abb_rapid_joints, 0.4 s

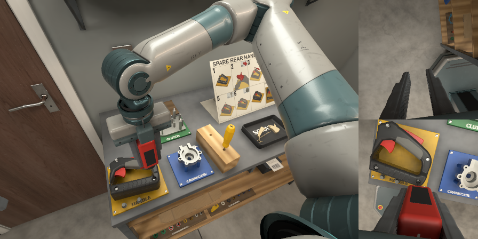R joints 108 25 -96 132 -77 81 -77, 399 -59 194, 0 -1 -100, 5 -100 1, 42. L joints 119 64 -118 132 98 -81 63, 441 328 163, 0 0 -100, -2 -100 0, 29. Torso joints 726. Base. Head -24 44. Camera 130 -32 595, 65 -29 -70, -41 -91 0
T_ROB_R: MoveAbsJ [108.3,24.5,-96.1,132.4,-76.7,80.6,-77.1], vmax, fine, tool0;
T_ROB_R: g_MoveTo 41.8;
T_ROB_L: MoveAbsJ [119.1,64.3,-117.7,132.4,98.0,-81.0,63.4], vmax, fine, tool0;
T_ROB_L: g_MoveTo 29.3;
Set_torso [726.2];
Set_base [0.0,0.0,0.0];
Set_head [-23.9,44.1];

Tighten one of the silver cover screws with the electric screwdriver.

T_ROB_R: MoveAbsJ [107.3,24.5,-96.7,132.3,-77.9,80.2,-77.2], vmax, fine, tool0;
T_ROB_R: g_MoveTo 31.6;
T_ROB_L: MoveAbsJ [119.0,64.2,-117.7,132.2,98.0,-80.9,63.3], vmax, fine, tool0;
Set_base [-0.1,0.1,0.0];
